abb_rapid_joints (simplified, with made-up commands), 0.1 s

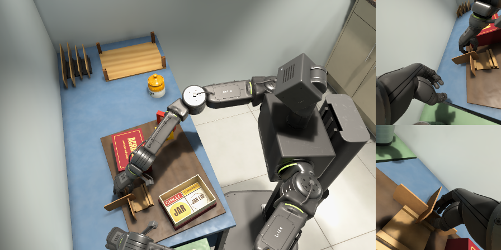R joints 91 -1 -108 55 74 -46 46, 655 83 77, 0 0 -100, 93 37 0, 17, tips 12 24 104, 20 54 105, 5 54 105, -8 33 56, -18 33 50. L joints 105 55 -107 77 111 -51 -12, 622 299 187, -4 -8 -100, -87 50 0, 17, tips 13 -24 105, 20 -54 105, 5 -54 105, -8 -33 55, -18 -33 50. Torso joints 710. Base. Camera 430 589 1163, -2 -61 -79, -100 3 0
T_ROB_R: MoveAbsJ [90.6,-0.7,-108.4,55.0,74.4,-45.7,45.9], v10, fine, tool0;
T_ROB_R: g_MoveTo 17.3;
T_ROB_R: Set_thumb [12.5,24.3,104.5];
T_ROB_R: Set_index [19.7,54.3,105.2];
T_ROB_R: Set_middle [5.4,54.1,105.0];
T_ROB_R: Set_ring [-8.4,33.4,55.8];
T_ROB_R: Set_little [-17.5,32.5,49.8];
T_ROB_L: MoveAbsJ [104.8,55.0,-106.9,77.1,111.3,-51.4,-11.9], v10, fine, tool0;
T_ROB_L: g_MoveTo 17.5;
T_ROB_L: Set_thumb [12.9,-24.2,105.0];
T_ROB_L: Set_index [19.9,-54.4,105.2];
T_ROB_L: Set_middle [5.1,-54.3,105.0];
T_ROB_L: Set_ring [-8.2,-33.4,55.4];
T_ROB_L: Set_little [-17.7,-33.1,49.8];
Set_torso [709.7];
Set_base [0.0,0.0,0.0];

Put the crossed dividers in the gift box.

T_ROB_R: MoveAbsJ [90.3,-0.6,-108.6,55.0,74.0,-45.5,46.2], v30, fine, tool0;
T_ROB_R: g_MoveTo 17.6;
T_ROB_R: Set_thumb [12.3,24.0,104.5];
T_ROB_R: Set_middle [5.4,54.3,105.1];
T_ROB_R: Set_ring [-8.5,33.5,56.0];
T_ROB_R: Set_little [-17.6,32.5,49.7];
T_ROB_L: MoveAbsJ [104.9,55.0,-106.9,77.2,111.4,-51.5,-11.9], v10, fine, tool0;
T_ROB_L: g_MoveTo 18.0;
T_ROB_L: Set_thumb [12.9,-24.0,105.0];
T_ROB_L: Set_index [19.9,-54.5,105.4];
T_ROB_L: Set_ring [-8.2,-33.3,55.3];
T_ROB_L: Set_little [-17.5,-33.1,50.0];
